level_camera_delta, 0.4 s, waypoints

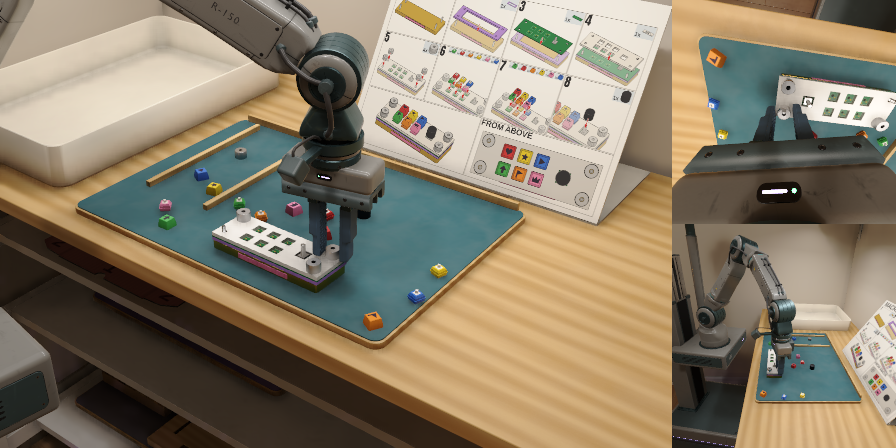R -6 598 941, -1 100 0, -91 -1 41, 24. Camera 1428, 0 52 86, 100 0 0

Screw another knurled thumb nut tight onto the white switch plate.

R500500500500558499486
